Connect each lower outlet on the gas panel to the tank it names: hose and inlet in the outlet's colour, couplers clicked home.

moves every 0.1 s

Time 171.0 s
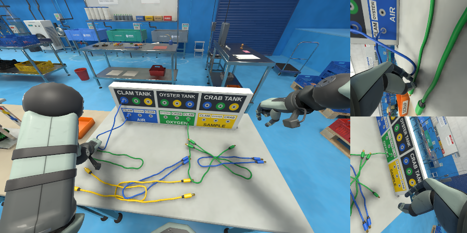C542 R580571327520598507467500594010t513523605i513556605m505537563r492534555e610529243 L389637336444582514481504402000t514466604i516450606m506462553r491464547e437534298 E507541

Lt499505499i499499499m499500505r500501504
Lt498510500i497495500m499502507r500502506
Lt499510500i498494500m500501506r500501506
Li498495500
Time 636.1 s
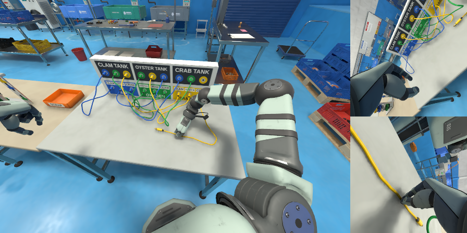C548 R505633338470595510459496409000t512536605i514542605m506536560r492534553e573552321 L395568300479598501496500400011t513477604i513444605m506464563r492466556e453501233 E478548

R499499488m500500497r500500498
R497499483500497500500r500500498
R497499480500496500500m500500497r500500498
R497499477500495500500r500500498
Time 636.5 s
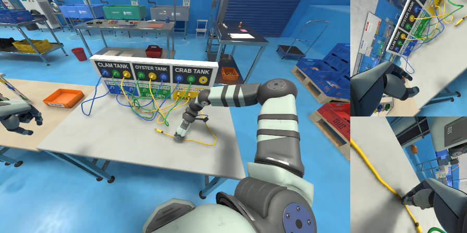C548 R505633332470595508462496407000t510536605i514542605m505537557r492534551e574551320 L395568300479598501496500400011t513477604i513444605m506464563r492466556e453501233 E478548

R497499476500494500500r500500498
R497499478500495500500m500500497r500501498
R497500480500496500500r500501498
R497500485500497500500
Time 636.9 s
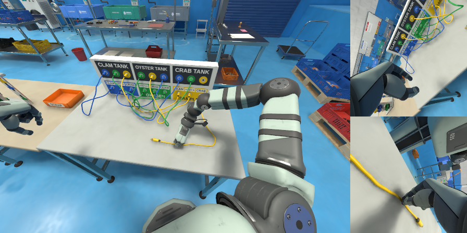C548 R504633323470595506469496405000t509537605i515542605m505537555r492535548e575550319 L395568300479598501496500400011t513477604i513444605m506464563r492466556e453501233 E478548

R498500491m500500498r500501499
R499500495
hold
hold
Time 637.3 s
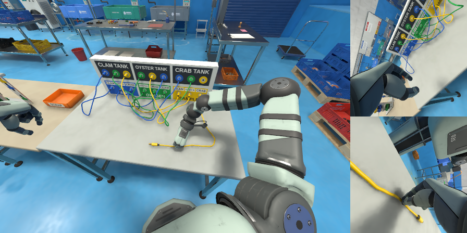C548 R503633321469595506470496405000t509537605i515542605m505538554r492536547e575550319 L395568300479598501496500400011t513477604i513444605m506464563r492466556e453501233 E478548

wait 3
R500501499
hold
hold
R500500499t505516494m500500499
R500499499t504509497i501493497m500499501r500500501
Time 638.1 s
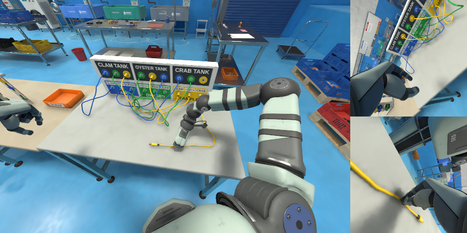C548 R503633321469595506470496405000t509537605i515542605m505538554r492536547e575550319 L395568300479598501496500400011t513477604i513444605m506464563r492466556e453501233 E478548

Rt504496499i499505500m500499504r500498505
Rt503487499i498513500m500499507r500498507
Rt503486499i498514500m500500505r500500505
R500499499t503487499i499510500m500500502r500500504
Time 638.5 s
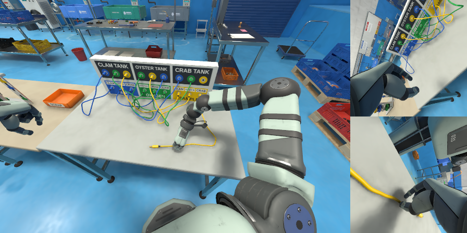C548 R503633321470595506470496405007t512526604i513553605m505537560r492535554e575550319 L395568300479598501496500400011t513477604i513444605m506464563r492466556e453501233 E478548

R500496499t502490499m500500502
R500493499501500501500t500498500m500500502
R498487500501498502500t499501501
R494482500501497504500t499503501m500500501
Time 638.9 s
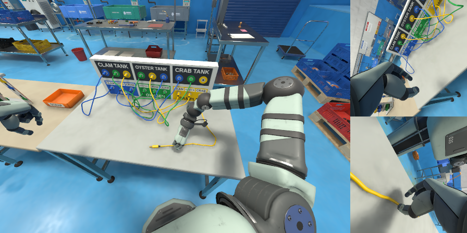C548 R503629321467594506472496404013t513521604i513556605m505537562r492534555e575548318 L395568300479598501496500400011t513477604i513444605m506464563r492466556e453501233 E478548

R486478501502495506500
R478478502502493508500
R468481503502491509500e483501508
R463487504502491511500e477505510
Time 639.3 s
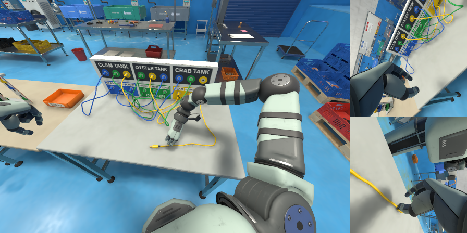C548 R491621322456590504483496402011t513523604i513556605m505537562r492534555e572547319 L395568300479598501496500400011t513477604i513444605m506464563r492466556e453501233 E478548

R465495504502492510500e476506510
R470500503501493509500e476505509
R479505501501494507500e481504507
R487508501501496505500e486504505
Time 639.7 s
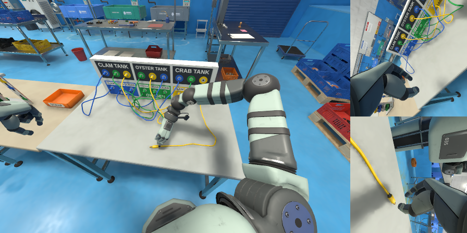C548 R480622323445584501493496400011t513523604i513556605m505537562r492534555e563549323 L395568300479598501496500400011t513477604i513444605m506464563r492466556e453501233 E478548

R494508500e491503503
R499505499e495501501
R501503499500500501500e498500500
Re499500500
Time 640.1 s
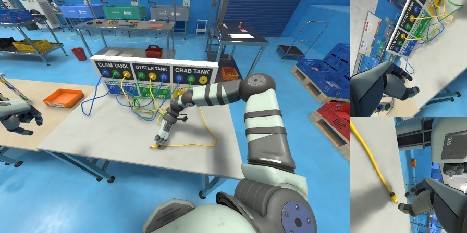C548 R479624324444583500494496400011t513523604i513556605m505537562r492534555e560549323 L395568300479598501496500400011t513477604i513444605m506464563r492466556e453501233 E478548

R500499499
hold
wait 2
R501502499500498500500
R502505498500496500500
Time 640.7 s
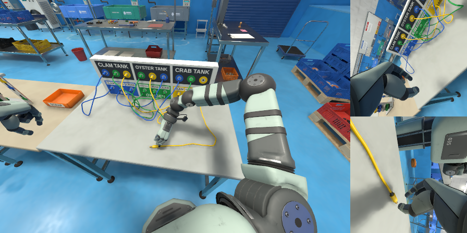C548 R479624324444583500495496400011t513523604i513556605m505537562r492534555e560549323 L395568300479598501496500400011t513477604i513444605m506464563r492466556e453501233 E478548

R503509497500493500500e488497501
R504513497501492501500e484496501
R504515497501493501500e485500502
R502515498500496500500e486504503
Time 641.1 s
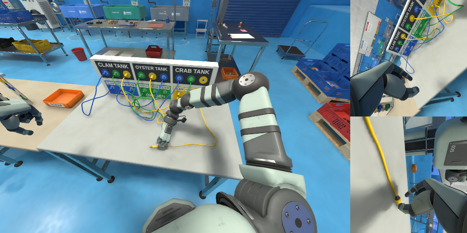C548 R480629323443582494505497400011t513523604i513556605m505537562r492534555e555548324 L395568300479598501496500400011t513477604i513444605m506464563r492466556e453501233 E478548

R501513499500498500500e489503502
R501510499e492504502
R501506499e495502501
R500503499e495502501
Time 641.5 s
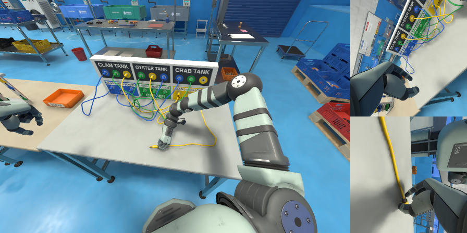C548 R481634322443582493507497400011t513523604i513556605m505537562r492534555e551549324 L395568300479598501496500400011t513477604i513444605m506464563r492466556e453501233 E478548

R500501499
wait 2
Rt501501500
Rt501504500i500496500
hold
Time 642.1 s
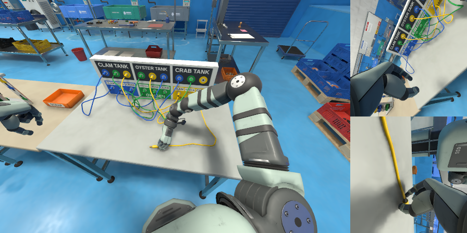C548 R481634323443582493507497400010t512524604i513555605m505537562r492534555e551549324 L395568300479598501496500400011t513477604i513444605m506464563r492466556e453501233 E478548

Rt501505500i500496500
Rt501505500i500496500
Rt501505500i500496500
Rt501505500i500496500
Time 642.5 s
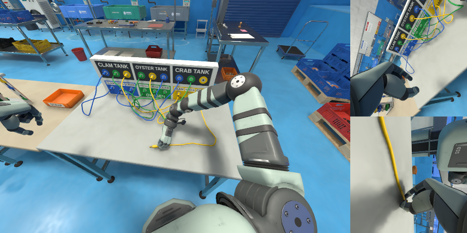C548 R481634323443582493507497400002t512529605i513550605m505537562r492534555e551549324 L395568300479598501496500400011t513477604i513444605m506464563r492466556e453501233 E478548

Rt501505500i501495500
Ri500498500
Rt502508497i501493497r500500499
Rt503518493i503483493m500500497r500500497
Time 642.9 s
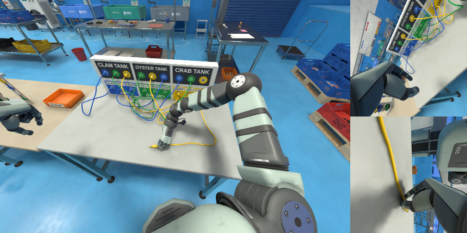C548 R481634323443582493507497400000t512531605i513549606m505537562r492534555e551549324 L395568300479598501496500400011t513477604i513444605m506464563r492466556e453501233 E478548

Rt503520492i504480492
Rt502513496i502487496
Rt502511497i502490497m500500497r500500498
Rr500500498
Ri502489496m500500497r500500498
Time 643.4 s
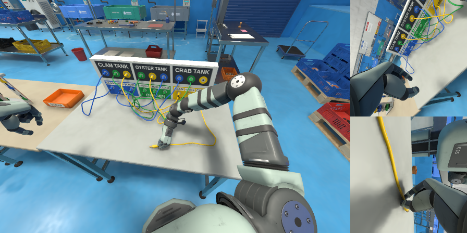C548 R480634323443582493507497400000t512531605i514548606m505537557r492534551e551549324 L395568300479598501496500400011t513477604i513444605m506464563r492466556e453501233 E478548

Rt502514495i502487495m500500497r500500498
Rt502515495i502486495m500500498
Rt501510496i501491496m500500501r499500500
Rt501500499i500500499m500500504r500500503
Rt501493500i499506500r500499505
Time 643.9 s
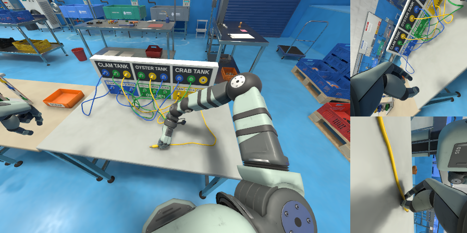C548 R481634323443582493507497400000t512531605i513548605m506537557r491534551e551549324 L395568300479598501496500400011t513477604i513444605m506464563r492466556e453501233 E478548

Rt501492500i499507500r500500505
Rt501492500i499507500m500500502r500500503
Rt502493500i500503500
Rm500500502
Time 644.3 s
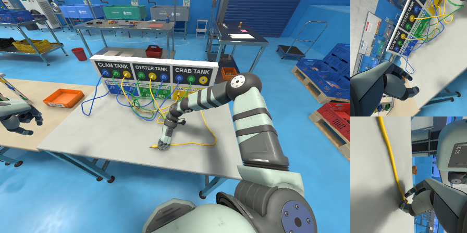C548 R481634323443582493507497400010t512524604i513555605m506537560r492534555e551549324 L395568300479598501496500400011t513477604i513444605m506464563r492466556e453501233 E478548

Ri500499500
R499500499m500500502
R498500499t501500501i500498500
R498500499t500503501i500495500
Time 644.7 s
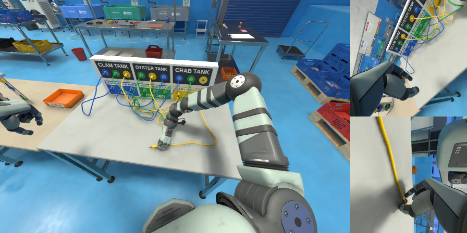C548 R480634323443582493507497400011t512522604i513555605m506537562r492534555e551549324 L395568300479598501496500400011t513477604i513444605m506464563r492466556e453501233 E478548

Rt500504500i500495500
Rt501505500i501494500
Rt501506500i501494500
Ri501494500
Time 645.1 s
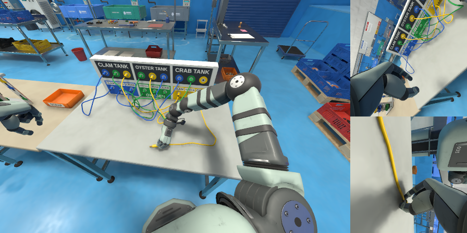C548 R480634323443582493507497400003t512527605i513548606m506537562r492534555e551549324 L395568300479598501496500400011t513477604i513444605m506464563r492466556e453501233 E478548

Rt501506500i501494500
Rt501505498i501495498
Rt502513495i502487494m500500498r500500498
Rt503523491i503479490m500500497
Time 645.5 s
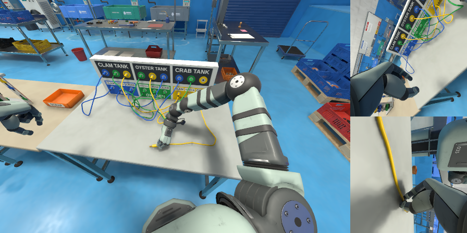C548 R480634322443582493507497400000t511528605i514545606m506537562r492534555e551549324 L395568300479598501496500400011t513477604i513444605m506464563r492466556e453501233 E478548

Rt503519494i503482492r500500497
Rt503516495i503484494m500500497
Rt503517494i503482492r500500498
Rt503516495i503484494m500500497r500500498
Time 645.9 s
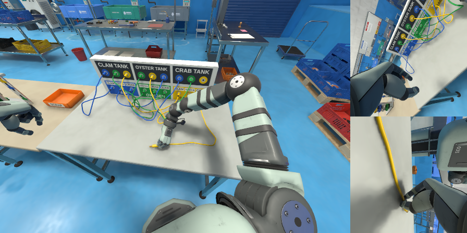C548 R480634322443582493507497400000t511530605i513545606m506537558r492534552e551549324 L395568300479598501496500400011t513477604i513444605m506464563r492466556e453501233 E478548

R500500499t502514496i502486495r500500498
Rt502513496m500500497r500500498
R500498499r500500498e495497499
R501495499t503515495i503485494m500500498r500501498e495494498
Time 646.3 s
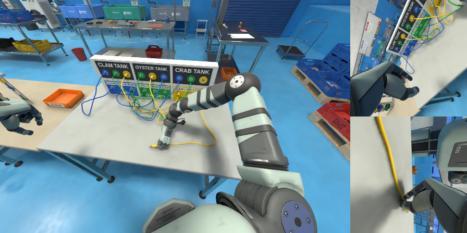C548 R480634322443582493507497400000t511529605i513545606m506537555r492534549e550548324 L395568300479598501496500400011t513477604i513444605m506464563r492466556e453501233 E478548

R501490499t503514496i503486495m500500498r500501498
R503485500500502502500t502514496m500501498
R506481501500505503500r500501499
R508478502501508505500
